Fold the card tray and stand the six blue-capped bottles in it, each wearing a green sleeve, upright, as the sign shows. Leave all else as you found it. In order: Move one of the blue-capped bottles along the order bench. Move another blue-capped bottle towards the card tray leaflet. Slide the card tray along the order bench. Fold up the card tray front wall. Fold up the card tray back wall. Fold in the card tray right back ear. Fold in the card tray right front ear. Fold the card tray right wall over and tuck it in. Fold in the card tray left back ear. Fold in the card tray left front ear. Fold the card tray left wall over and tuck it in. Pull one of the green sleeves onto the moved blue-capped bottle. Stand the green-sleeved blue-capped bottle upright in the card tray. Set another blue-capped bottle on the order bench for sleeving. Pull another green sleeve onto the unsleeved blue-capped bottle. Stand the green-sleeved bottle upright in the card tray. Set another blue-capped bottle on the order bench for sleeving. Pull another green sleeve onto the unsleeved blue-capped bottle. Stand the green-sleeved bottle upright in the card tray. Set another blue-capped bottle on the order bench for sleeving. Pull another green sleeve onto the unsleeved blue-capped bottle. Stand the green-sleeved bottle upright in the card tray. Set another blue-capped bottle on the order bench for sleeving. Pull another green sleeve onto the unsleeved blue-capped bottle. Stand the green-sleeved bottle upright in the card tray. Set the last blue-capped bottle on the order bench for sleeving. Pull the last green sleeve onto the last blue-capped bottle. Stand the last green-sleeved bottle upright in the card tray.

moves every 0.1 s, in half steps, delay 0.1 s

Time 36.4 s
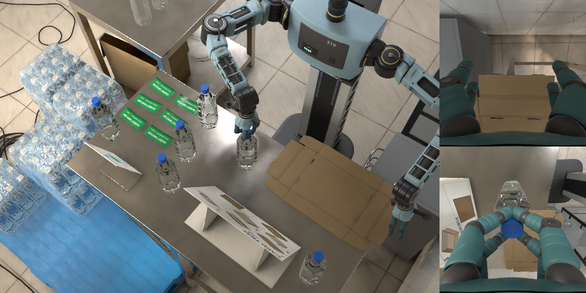C562 R499899476500600500561499579000t519495629i519505630m481510629r481488629e473842548 L641943399521597484438500421110t519563631i519437631m481437631r481563631e671858464

hold
R500496504
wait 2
R500486504
R500476506
R500466504t499520488i500469477m500470481r500529482
R496458504t499523485i500466473m500467477r500533478
R472460500t499525483i500463468m500464473r500536474
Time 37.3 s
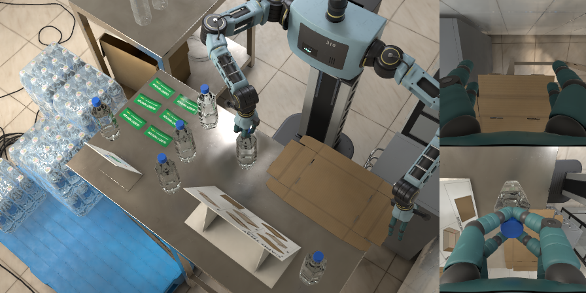C562 R499897476500600501561499579000t520495629i519505630m481509629r481488629e473841548 L641943399521597484438501421110t519563631i519437631m481437631r481563631e671858464

R442458496t499526481i500462466m500463471r500537472
R406468492
R378476488t498527481i500461465m500464470r500537471e498500506
R364488488e502500496
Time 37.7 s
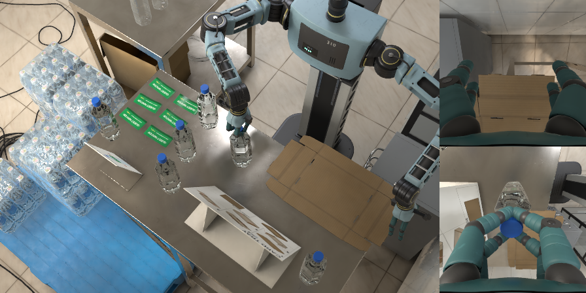C562 R490892474501600501561499579000t520496629i519505630m481507628r481490629e473840549 L641943399521597484438500421110t519563631i519437631m481437631r481563631e671858465

R360494488m500465471
R372502488
R390510492
R426520496
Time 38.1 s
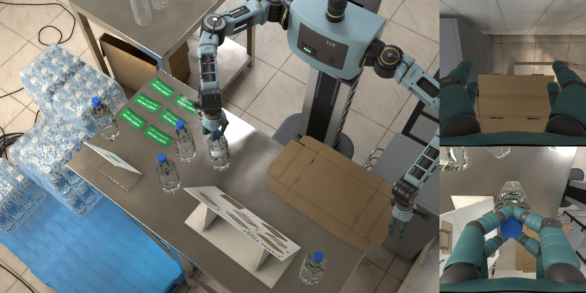C562 R469892471501600501561498579000t520496629i519505630m481506628r481490629e473841549 L641943399521597484438501421110t519563631i519437631m481437631r481563631e671858465

R460528500
R486526502
R498518504
R502512504
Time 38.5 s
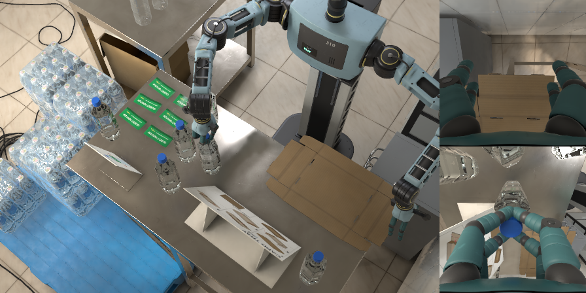C562 R462897470501600501561499579000t520496629i519505630m481506628r481490629e474844547 L641943399521597484438501421110t519563631i519437631m481437631r481563631e671858465

R502508506
hold
hold
R500498504
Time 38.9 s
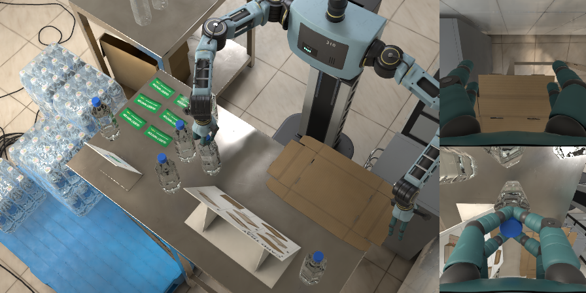C562 R462899471501600500561499579000t520496629i519505630m481506628r481490629e473845547 L641943399521597484438500421110t519563631i519437631m481437631r481563631e671858465

hold
hold
hold
R500494504
hold
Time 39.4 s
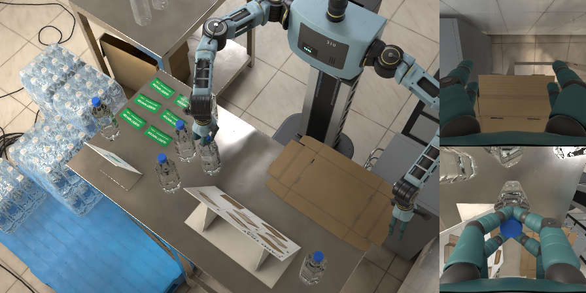C562 R462899471501600500561499579000t520496629i519505630m481506628r481490629e474845547 L641943399521597484438500421110t519563631i519437631m481437631r481563631e671858464

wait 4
Rt498526481i500462465
Rt498525481
Rt498524481i500463465
Ri500464465
Rt498523481
Rt498522482i500465466
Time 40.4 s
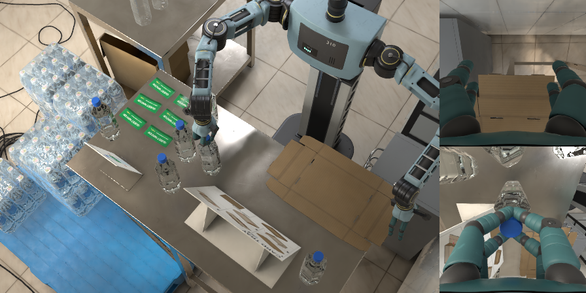C562 R462899470501600500561499579000t520496628i519505630m481506628r481490629e474845547 L641943399521597484438501421110t519563631i519437631m481437631r481563631e671858465

Rt498521482i500466466
R502498506t499518485i500469470m500469475r500534475 L504510500
Rt499503495i500486487m500484489r500520489 L508534492
R502496504t499483503i500512501m500507501r500498500 L514560484500502500500
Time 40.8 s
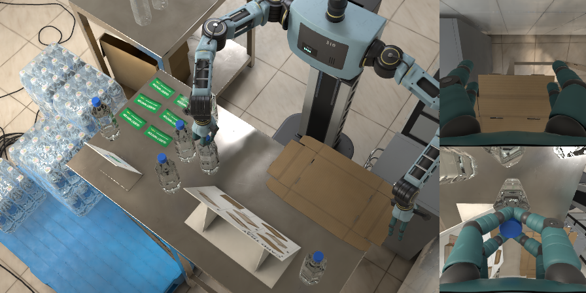C562 R462899470501600500561499579000t520496626i519506628m481505628r481490628e473845547 L641944399521597484438501421110t519563631i519437631m481437631r481563631e670859464

Rt499474505i500524504m500518503r500487503 L516578480500504500500
Rt499474505i500526505m500519503r500486503 L514578480
Rt499486502i500520503m500515502r500487502 L508570488
R500488504t499495501m500510501r500491501 L498554500
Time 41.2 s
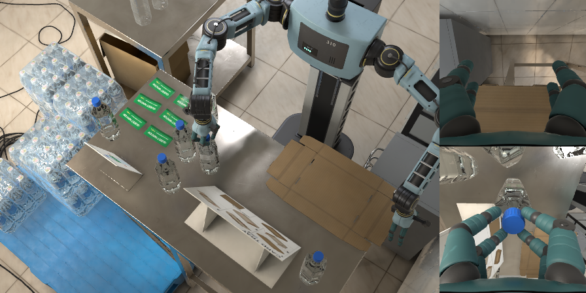C562 R462899471501600500561500579035t520473631i519524631m481518630r481481631e474845547 L643954396521597485437501422110t519563631i519437631m481437631r481563631e666862461

R498464506t499500500i500502500m500505500r500495500 L490532510
R498436506t500502500i500498500 L482512518
R500416506i500497500 L478500522
R514416506t500501499i500497499m500496499r500503499 L476496524
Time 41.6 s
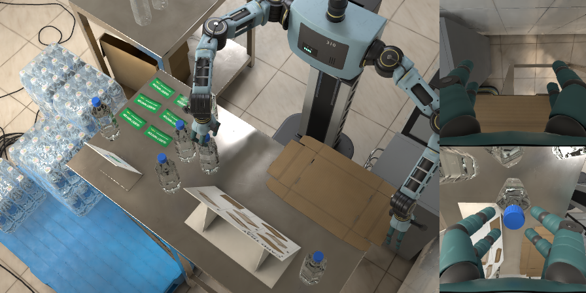C562 R462895470500600500561500579047t519469631i519532632m481527631r481473631e474844547 L642961396521597484437501422110t519563631i519437631m481437631r481563631e664864460

R538428508t500501500m500501500r500499500 L474494524
R568446512t500503500i500495499m500495500r500505499 L470494528
R594458518t500507499i500490498m500491498r500510498e498470516 L464494534
R616468526500500500500t500500501i500500501m500502500r500498500e494476522 L458494540
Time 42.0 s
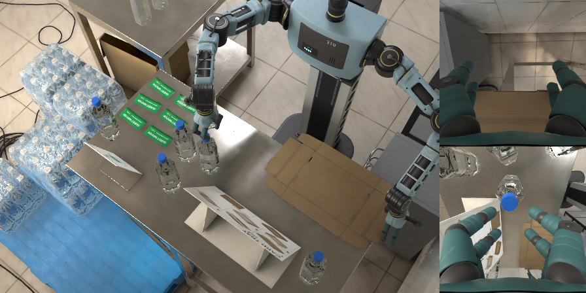C562 R466883471500600500561500579041t519471631i519529631m481526631r481474631e475839547 L638960399521597484437501422110t519563631i519437631m481437631r481563631e664864460

R634478534498500500500t500498501i500503501m500505501e494476518 L452494546
R646494544t500497501i500504501 L446496548500498500500
R654512552 L436498554
R656532562500500498500 L438498554r500499500
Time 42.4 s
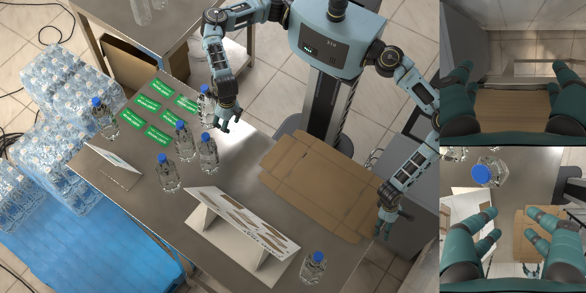C562 R486879475499600499561501579040t519472631i519527631m481526631r481474631e473835551 L632960405521596484438500422110t519563631i519437631m481437631r481564631e665864460

R658554566e498508500 L438498554
R654576570500500498500e502514490 L440500554r500499500
R648596574e506518482 L442500552500500500500
R638614576500500498500e508530474 L446498550500498500500
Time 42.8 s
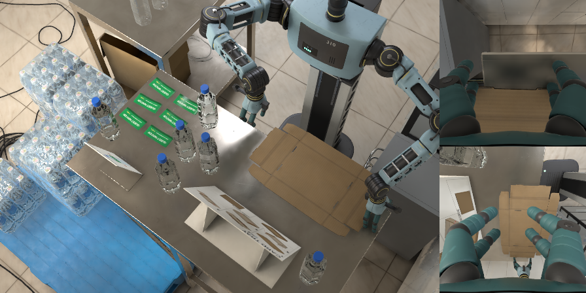C562 R509886484498600498561502579040t519472631i519528631m481527631r481472631e473836552 L622960413521597484438500422110t519563631i519437631m481437631r481563631e663865459

R628626574500500498500 L448498546
R616636572 L456498540
R606642568500500498500 L468500530
R596644562 L480500520
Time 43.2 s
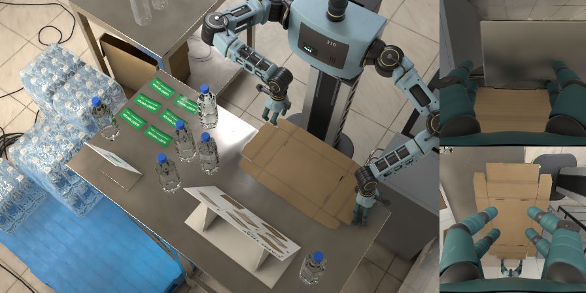C562 R529904494498600498561503579040t519472631i519528631m481528631r481472631e474840547 L614960420521597484438500421110t519563631i519437631m481437631r481563631e661866458

R586642558
R574638552498500498500e536564452 L498492504
R564630546e538564458 L506480498
R554620540 L500466496t500490500i500510500m500511500r500489500
